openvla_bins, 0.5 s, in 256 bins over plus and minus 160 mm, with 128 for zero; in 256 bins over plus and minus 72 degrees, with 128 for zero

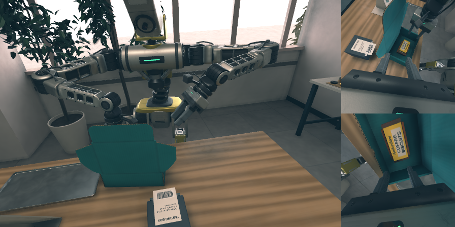R -213 143 736, 6 90 44, -8 44 -89, 50. L 21 19 630, -66 73 20, -23 -45 86, 44. Base. Camera 584, -6 -88 -48

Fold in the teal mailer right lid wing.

45 121 113 115 169 93 115 48 96 90 131 139 127 102 128 128 128
